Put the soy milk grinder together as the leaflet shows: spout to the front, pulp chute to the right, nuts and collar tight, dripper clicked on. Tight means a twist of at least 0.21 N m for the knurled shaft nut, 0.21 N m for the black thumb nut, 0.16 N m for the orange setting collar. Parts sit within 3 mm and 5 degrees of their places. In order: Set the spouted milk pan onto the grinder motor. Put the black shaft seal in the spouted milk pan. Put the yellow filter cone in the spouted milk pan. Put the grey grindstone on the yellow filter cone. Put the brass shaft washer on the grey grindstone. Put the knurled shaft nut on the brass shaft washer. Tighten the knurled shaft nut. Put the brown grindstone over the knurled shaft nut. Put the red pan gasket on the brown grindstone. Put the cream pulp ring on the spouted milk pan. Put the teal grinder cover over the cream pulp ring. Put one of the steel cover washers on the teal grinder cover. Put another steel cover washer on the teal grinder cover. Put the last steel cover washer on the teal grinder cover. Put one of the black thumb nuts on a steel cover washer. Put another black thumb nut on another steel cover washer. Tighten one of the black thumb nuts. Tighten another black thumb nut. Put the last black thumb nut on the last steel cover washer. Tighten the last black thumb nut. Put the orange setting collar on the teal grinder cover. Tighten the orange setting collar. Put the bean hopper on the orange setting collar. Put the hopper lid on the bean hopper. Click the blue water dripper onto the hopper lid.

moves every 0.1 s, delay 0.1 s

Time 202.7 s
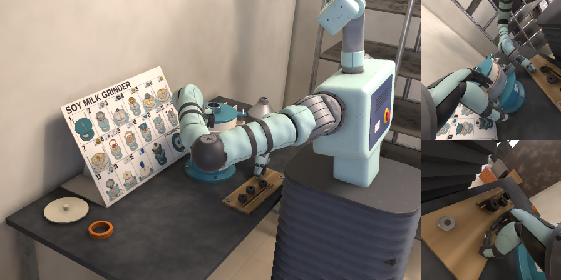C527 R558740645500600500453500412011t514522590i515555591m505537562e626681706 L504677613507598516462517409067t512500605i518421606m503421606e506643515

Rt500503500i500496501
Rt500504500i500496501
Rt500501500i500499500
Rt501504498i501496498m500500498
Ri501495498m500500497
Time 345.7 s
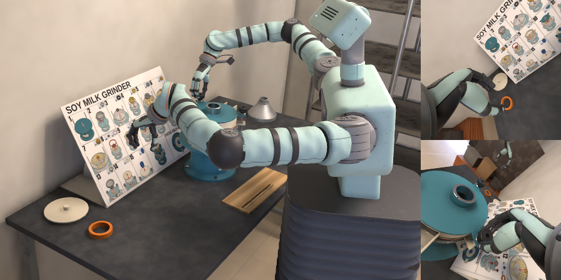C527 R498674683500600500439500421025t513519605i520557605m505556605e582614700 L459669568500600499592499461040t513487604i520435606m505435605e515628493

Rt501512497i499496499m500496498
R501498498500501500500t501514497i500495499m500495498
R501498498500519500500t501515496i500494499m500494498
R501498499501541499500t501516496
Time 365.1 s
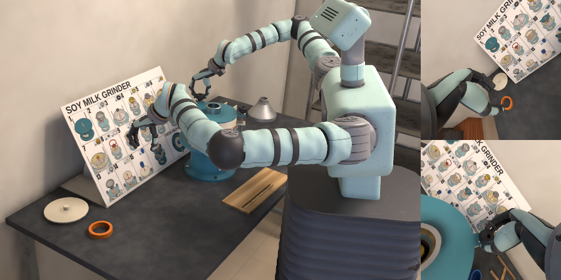C527 R498675683501600499413501550024t512520604i520556605m506557605e584610699 L459669568500600499592499461040t513487604i520435606m505435605e515628493

R501498500501555500500t503521494i498491498m498486495
R502497500501555500500t505522493e453493478
R502498499501555500500t506520494i499492498m499489495
R501497499501542499500t504509498i499497499m501496498
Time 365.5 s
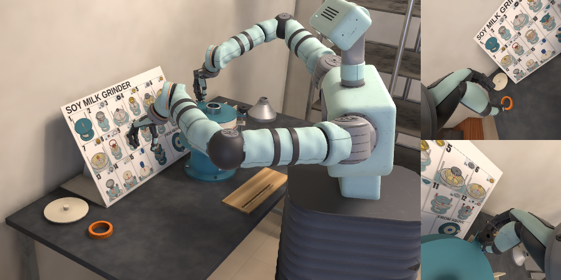C527 R499675683499600499478501598022t508521604i520555605m505555605e566607691 L459669568500600499592500461040t513487604i520435606m505435605e515629493

R500497499501523499500t502499501i500501500m501501501
R501497499500511499500t503498500m501502500
R502497499500506500500t505498500i500502500m500502500
R501499499500487500500t503498500i500502500m500502500
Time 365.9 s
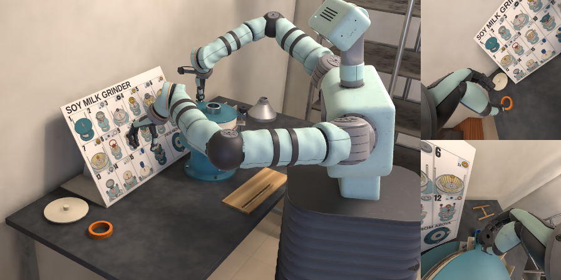C527 R499674683500600500511500599027t507518604i520557605m506558606e562606687 L459669568500600499592500461040t513487604i520435606m505435605e515628493

R500499498500463499500t502497500i499504500m500504500
R501499499500449499500t502498500i500505500m500505500
R501499500499445500500t503499500i500503500m500503499
R501498499499445501500i500502500
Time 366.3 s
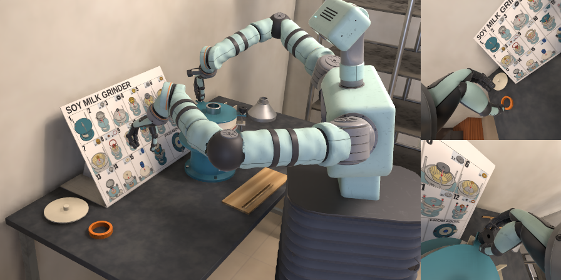C527 R498675683501600500456500590034t510515604i520561605m506562606e575610696 L459669568500600499592500461040t513487604i520435606m505435605e515629493

R501498498500445501500t502501500e539502513
R501498498500446500500
R501499498499447500500
R501499499499450500500t500504500i500496500m500495500
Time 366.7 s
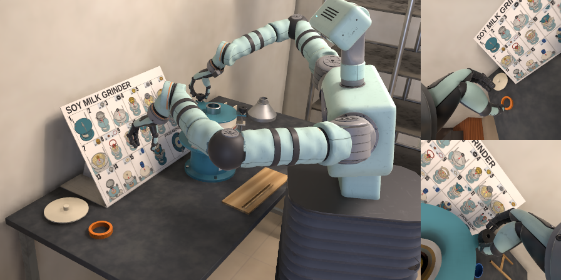C527 R499675682502600501404501529034t513516604i520562605m506563605e589611701 L459669568500600499592500461040t513487604i520435606m505435605e515628493

R501497500499453501500
R500497500499457501500t500504500i500496500
R499496499499469502500t500499500i500496500m500495500
R500497498498482501500i500496500m499500500
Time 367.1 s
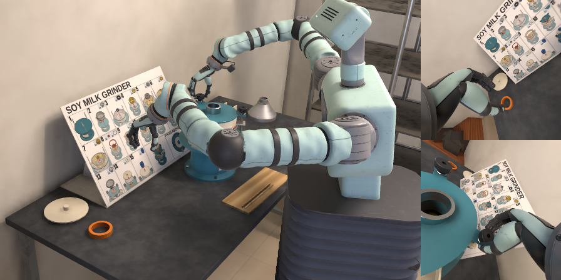C527 R498675683501600501407501463028t513518604i520558605m506558605e590613702 L459669568500600499592500461040t513487604i520435606m505435605e515628493

R500498498499492500500i500496500
Rt500505499i500499499m500497499
Rt501514498i499496499m500493498
R502498499500500501500t501515497i499496499m500493498
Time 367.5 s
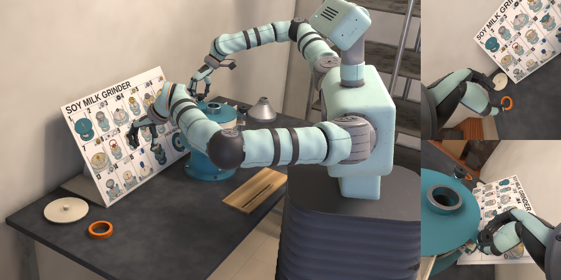C527 R498675683500600500412500453027t513517604i520556605m505557605e589613702 L459669568500600499592500461040t513487604i520435606m505435605e515628493

Rt501512498m500495499
Rt501513497i499494498m500494498
R501498498500502500500t501515496i499493498m500492497
R501498499500508499500
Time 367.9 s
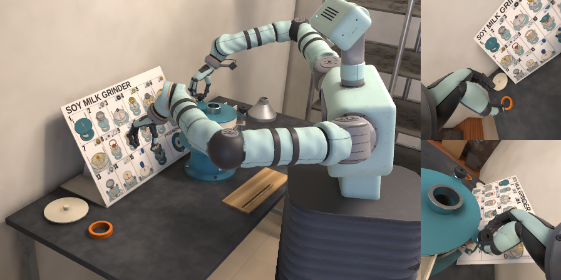C527 R498675683499600500412499453025t513519604i519556605m505556605e589613702 L459669568500600499592500461040t513487604i520435606m505435605e515628493

R501498499500515499500t501516496i500492498m499491497
R501498499500518500500
R501498499500518501500t503516496
R500498499501518500500t505517496
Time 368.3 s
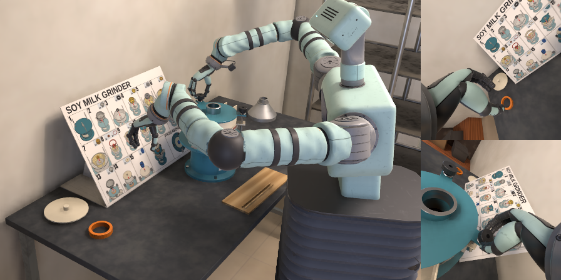C527 R498675683500600500404500474023t510520604i521555605m505556605e591612702 L459669568500600499592500461040t513487604i520435606m505435605e515628493

R500498499500519500500t507519495i498492498m500491497
R500498499500519500500t508522494i498491497m500490496
R501498498500518500500t510523493i498491497m500490496
R501498498500519500500
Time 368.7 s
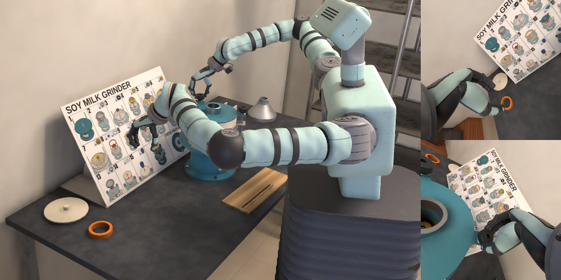C527 R498675683500600500400500501022t507520604i521554605m505555605e591611701 L459669568500600499592500461040t513487604i520435606m505435605e515628493

R501498498500519500500t512522493i497491497m499489496
R501497498500519500500
R500497499501519500500
R500497499501519500500t513522493i498490497
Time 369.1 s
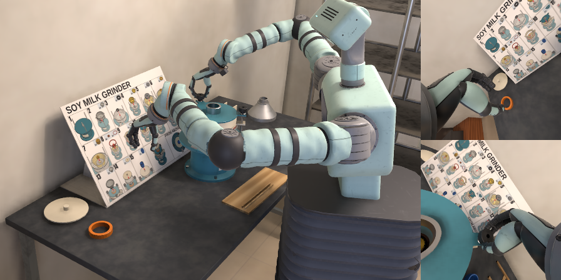C527 R498675683500600500404500528022t507520604i520555605m505555605e589611701 L459669568500600499592499461040t513487604i520435606m505435605e515628493

R501497499500519501500
R501497499500519500500t514523493
R500497498500518500500
R500497498500513500500t515523493i498489497
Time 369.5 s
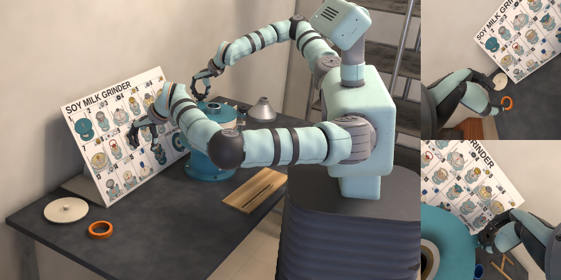C527 R498675683500600500415500553022t507520604i520555605m504555605e585611700 L459669568500600499592500461040t513487604i520435606m505435605e515628493

R500497498500509500500
R500497498501508500500t516524492
R500498498501507499500
R500498498500507499500
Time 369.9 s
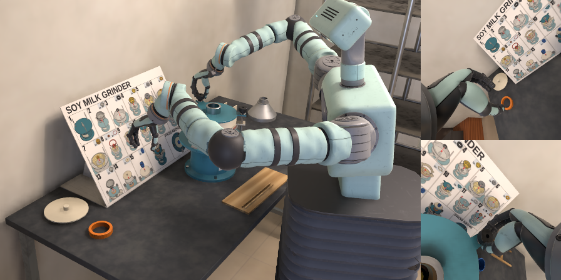C527 R499675683499600501423499564022t508520604i521554605m504555605e582611699 L459669568500600499592500461040t513487604i520435606m505435605e515628493

R500497498500507500500
R500497498500507500500
R500498498500507500500
R500498498500507500500
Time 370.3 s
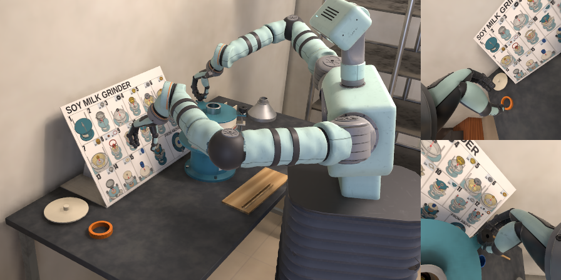C527 R499675683499600500429499571022t508520604i521554605m504555605e581611699 L459669568500600499592500461040t513487604i520435606m505435605e515628493

R500497498500507499500
R500497498500507499500
R500498498500509500500t516524492i497489496m500489495
R500498498500513500500
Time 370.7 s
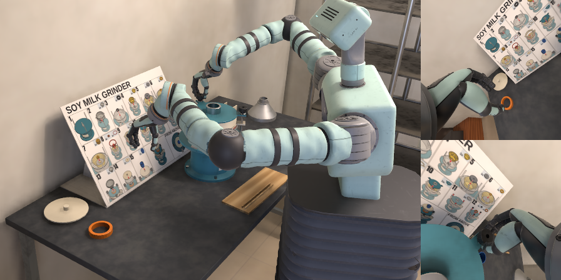C527 R499675683500600501436499577022t508520604i521554605m504555605e578611698 L459669568500600499592500461040t513487604i520435606m505435605e515628493

R500497498500516500500
R500497498500514500500
R500497498500510499500
R500497498500508499500
